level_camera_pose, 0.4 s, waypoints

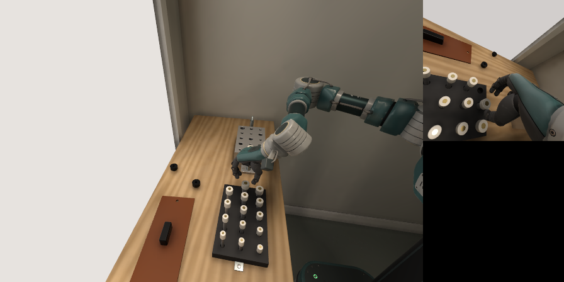R 108 490 465, 1 100 1, -81 0 58, 41, tips 15 19 124, 24 75 125, 7 75 125, -10 40 66, -21 39 60. Base. Camera 1439, -1 59 81, 100 1 0
R527622366501600501419500558041t500500500i500500500m500500500r500500500l500500500 B500500500

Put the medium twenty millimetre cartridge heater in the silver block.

R527627366501600501419500558029t500507500i500493500m500493500r500500499l500500499
